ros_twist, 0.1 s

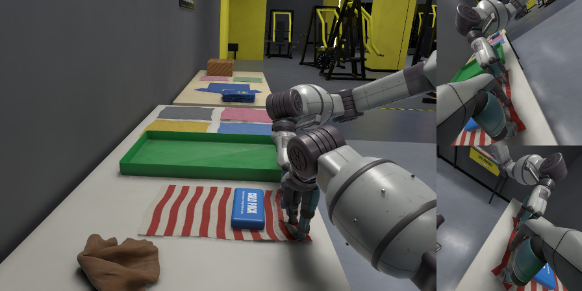R 567 -86 21, 0 0 -100, 3 100 0, 28, tips 21 25 153, 22 93 155, 9 55 93. L 565 73 21, 1 0 -100, -17 98 0, 27, tips 21 -25 153, 22 -91 155, 9 -54 93. Base. Camera 701 849 465, 6 -95 -32, -100 -7 2

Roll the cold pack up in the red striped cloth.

right_twist: {linear: {x: 0.011, y: 0.008, z: 0.000}, angular: {x: 0.00, y: 0.00, z: 0.00}}
right_gripper: {position: 0.013}
right_thumb: {thumb_x: 0.000, thumb_y: 0.029, thumb_z: 0.000}
right_index: {index_x: 0.001, index_y: -0.037, index_z: 0.000}
right_middle: {middle_x: 0.000, middle_y: 0.000, middle_z: 0.000}
left_twist: {linear: {x: 0.003, y: -0.014, z: 0.002}, angular: {x: 0.00, y: 0.00, z: 0.00}}
left_gripper: {position: 0.013}
left_thumb: {thumb_x: 0.000, thumb_y: -0.020, thumb_z: 0.000}
left_index: {index_x: 0.000, index_y: 0.037, index_z: 0.003}
left_middle: {middle_x: 0.000, middle_y: 0.000, middle_z: 0.000}
cmd_vel: {linear: {x: 0.000, y: 0.000}, angular: {z: 0.00}}
